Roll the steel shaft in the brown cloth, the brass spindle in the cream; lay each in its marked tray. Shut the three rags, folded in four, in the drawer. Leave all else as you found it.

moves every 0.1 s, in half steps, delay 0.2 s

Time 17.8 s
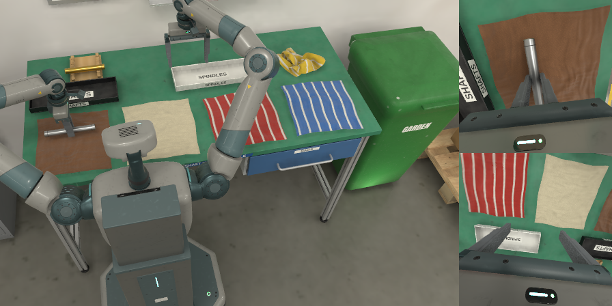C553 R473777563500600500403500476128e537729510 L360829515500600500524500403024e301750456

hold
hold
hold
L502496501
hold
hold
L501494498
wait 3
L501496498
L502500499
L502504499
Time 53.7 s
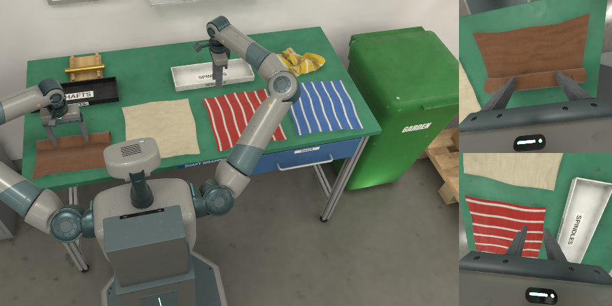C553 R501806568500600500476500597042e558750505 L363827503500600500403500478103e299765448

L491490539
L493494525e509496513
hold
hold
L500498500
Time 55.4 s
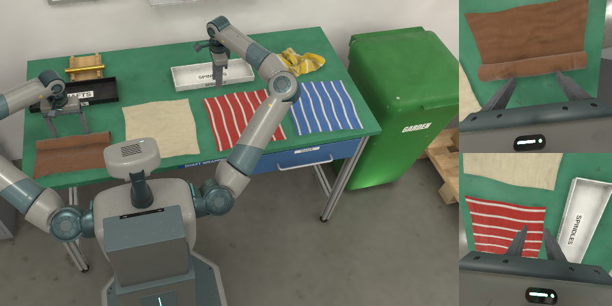C553 R501806568500600500476500597042e558750505 L361828513500600500402500479103e301766453

hold
L501502498
L501504498
L501506498
L501506498
L502506494
L503506490
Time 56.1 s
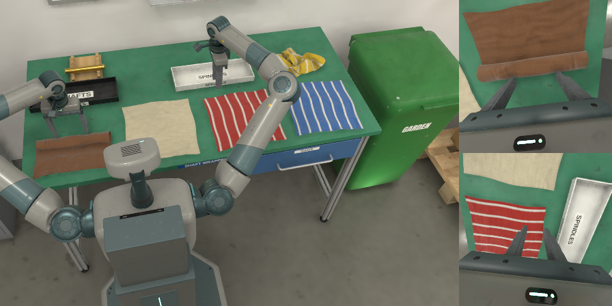C553 R501806568500600500476500597042e558750505 L361829514500600500402500479103e301766453

L502506486
L503504484
L504504480
L504502480
R501498498 L504502478
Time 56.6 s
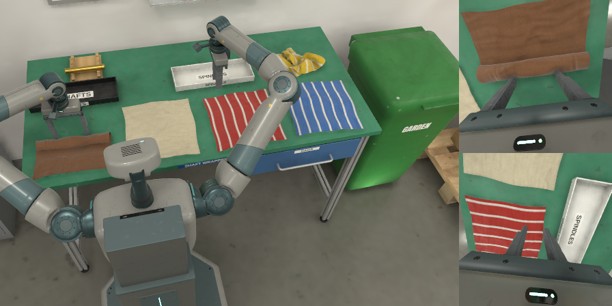C553 R501806568500600500476500597042e558750505 L361830512500600500402500479103e301767452

L504502478
L504502478
L504502478
L507502477
L507504477
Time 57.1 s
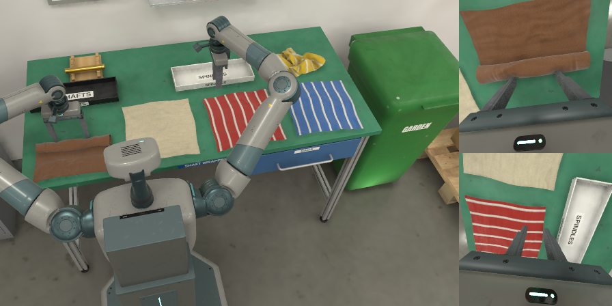C553 R502806568500600500476500597042e558750505 L362830509500600500402500479103e300767451

L507502477
L505502476
L504502478
L504502478
L504504478
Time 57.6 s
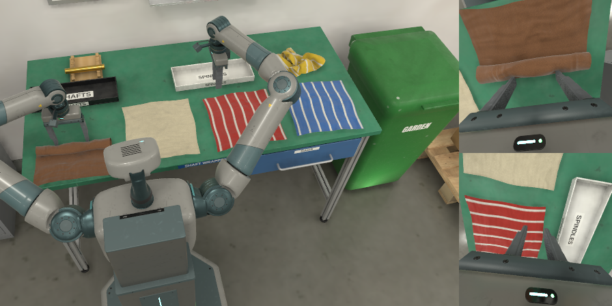C553 R502806568500600500476500597042e558750505 L363831505500600500402500479103e299767449

L504502478
L504502478
L506502479
L506502481
L505504483
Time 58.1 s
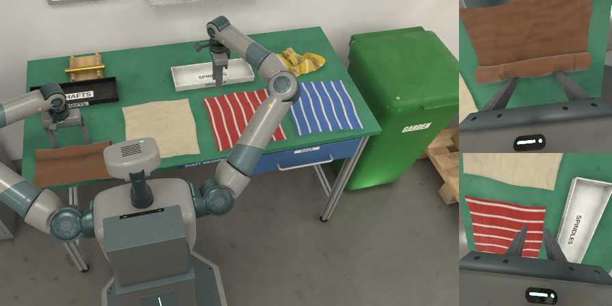C553 R502806568500600500476500597042e558750505 L364832501500600500402500479103e298768447

L503502482
L503502484
hold
L502500492
hold
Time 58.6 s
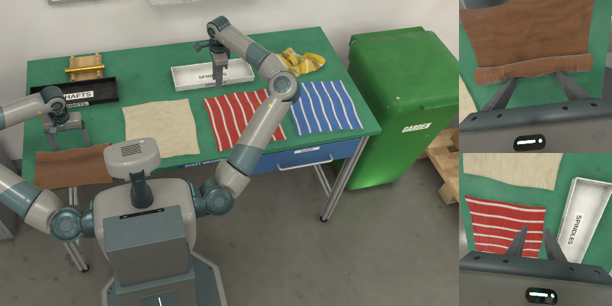C553 R501806568500600500476500597042e558750505 L364833498500600500402500479103e297768446

hold
hold
L501494496
L501488498
L500482500
L498476508
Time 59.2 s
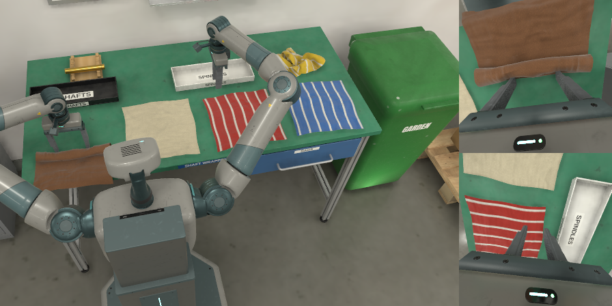C553 R501806568500600500476500597042e558750505 L365833498500600500402500479103e297768446

L493478523
L491480539
L490486543
L491490539
L493494523502500501500
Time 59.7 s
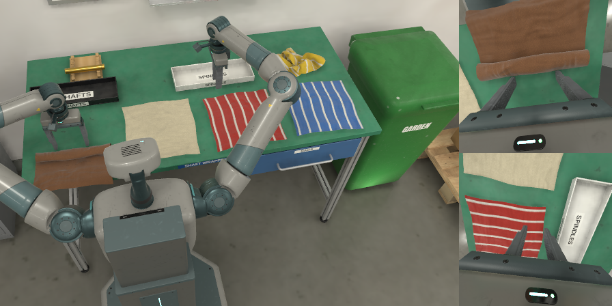C553 R502806568500600500476500597042e558750505 L364829500500600500402500479103e298767447

L497496512e505496506
Le502494501
hold
hold
hold
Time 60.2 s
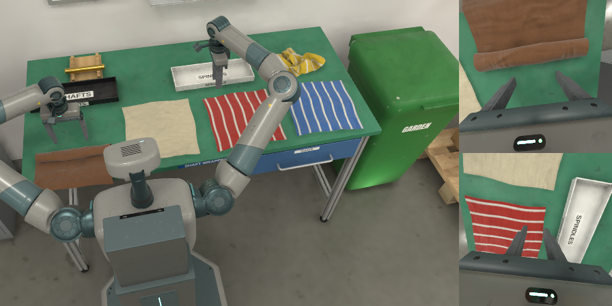C553 R501806568500600500476500597042e558750505 L363828506500600500402500479103e299766449

L501494496
L502488492
L504482480
L507478469
L510480451
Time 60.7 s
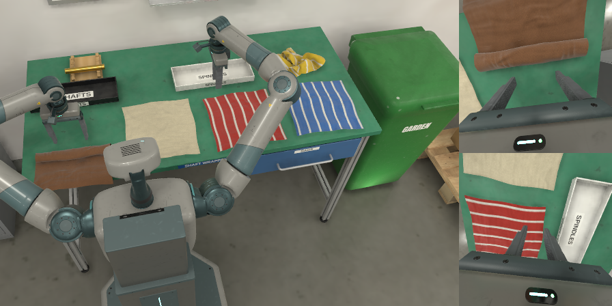C553 R501806568500600500476500597042e558750505 L363827505500600500402500479103e299766449

L514486437
L518492426e491494468
L518498424e491492466
L518504432
L514510446
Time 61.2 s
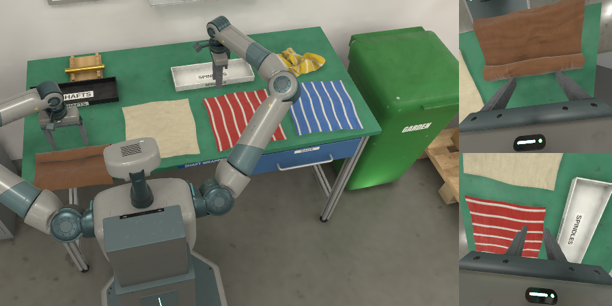C553 R501806568500600500476500597042e558750505 L365824495500600501402500479103e298765445

L509518463
L506524479
L503528488
L502528494
L501524496
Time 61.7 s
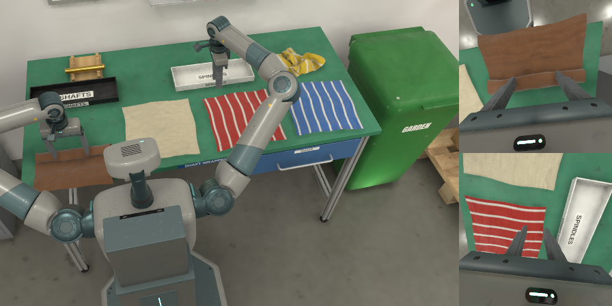C553 R501806568500600500476500597042e558750505 L367827487500600501402500479103e296765441

L499516498
L501508498
L501504498
hold
hold
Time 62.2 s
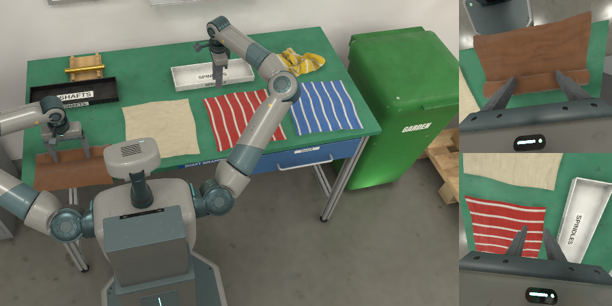C553 R501806568500600500476500597042e558750505 L367831486500600500402500479103e296767441

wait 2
L501500498
L501502498
hold
L501504498
L501504498
L501504498
